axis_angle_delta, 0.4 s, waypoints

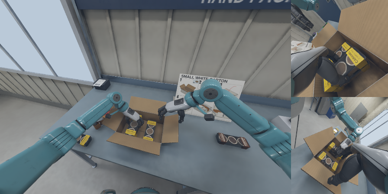R 409 -125 212, 1 0 -100, 25 97 0, 78, tips 15 0 124, 21 93 126, 4 94 126. L 467 71 70, 1 0 -100, 26 97 0, 52, tips 16 -11 124, 22 -78 125, 5 -79 125. Base. Head 0 42. Camera 122 0 619, 74 0 -67, 0 -100 0

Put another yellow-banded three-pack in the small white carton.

right position: 0.0 0.0 0.0; gripper: 7.8; thumb: 0.0 0.0 0.0; index: 0.0 0.1 0.0; middle: 0.0 0.0 0.0
left position: 0.0 0.0 -0.7; rotation: -0.02 -1.00 -0.03 0.2; gripper: 3.7; thumb: 0.1 -1.7 -0.2; index: -0.1 1.1 -0.1; middle: 0.0 0.6 -0.1
base: 0.0 0.0 0.0
